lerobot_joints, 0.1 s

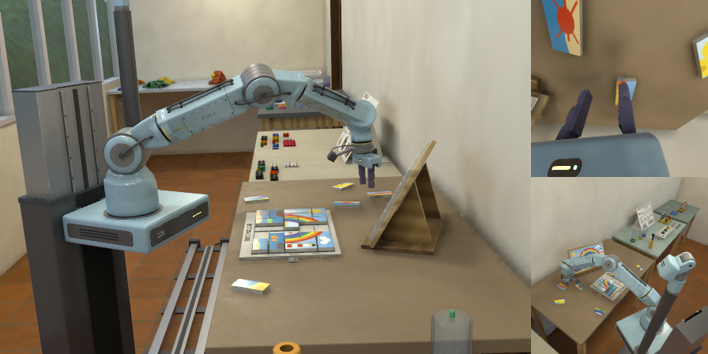R joints -24 62 26 59 -46 72 -16, 613 397 58, 4 2 -100, -72 69 -1, 41. Torso joints 540. Base. Camera 1148 -1311 532, -44 86 -25, 90 44 -4
{"j1.pos": -24.4, "j2.pos": 61.9, "j3.pos": 26.0, "j4.pos": 59.5, "j5.pos": -46.3, "j6.pos": 71.9, "j7.pos": -16.4, "grip.pos": 57, "t1.pos": 540.1, "forward.pos": 0.0, "left.pos": 0.0, "turn_left.pos": 0.0}

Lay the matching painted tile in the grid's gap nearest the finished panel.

{"j1.pos": -29.4, "j2.pos": 67.3, "j3.pos": 22.9, "j4.pos": 47.2, "j5.pos": -45.3, "j6.pos": 76.0, "j7.pos": -7.8, "grip.pos": 57, "t1.pos": 540.2, "forward.pos": 0.0, "left.pos": 0.0, "turn_left.pos": 0.0}
